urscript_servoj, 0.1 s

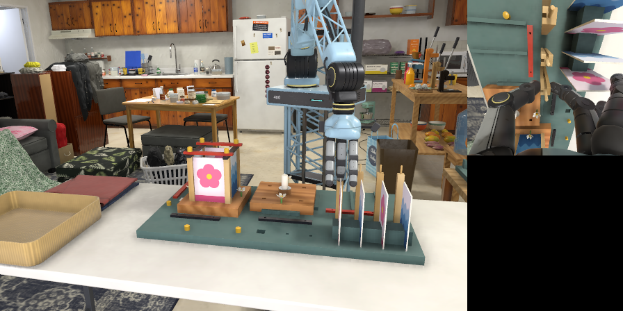R joints -32 48 13 91 -16 40 25, 627 491 169, 5 2 -100, 88 46 5, 12, tips 0 -19 175, 30 120 160, 0 16 177, -30 118 163. Torso joints 607. Base. Camera 1642 988 542, -71 -64 -27, -66 75 -3
servoj([-0.5630, 0.8292, 0.2283, 1.5882, -0.2815, 0.7037, 0.4428])
rq_move(236)
set_thumb([0.000, -0.019, 0.175])
set_index([0.030, 0.120, 0.160])
set_middle([0.000, 0.016, 0.177])
set_ring([-0.030, 0.118, 0.163])
set_torso([0.607])
set_base([0.000, 0.000, 0.0000])

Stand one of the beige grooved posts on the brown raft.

servoj([-0.5629, 0.8283, 0.2286, 1.5878, -0.2812, 0.7049, 0.4425])
rq_move(255)
set_thumb([0.000, 0.005, 0.163])
set_index([0.030, 0.112, 0.166])
set_middle([0.000, -0.020, 0.156])
set_ring([-0.030, 0.111, 0.168])
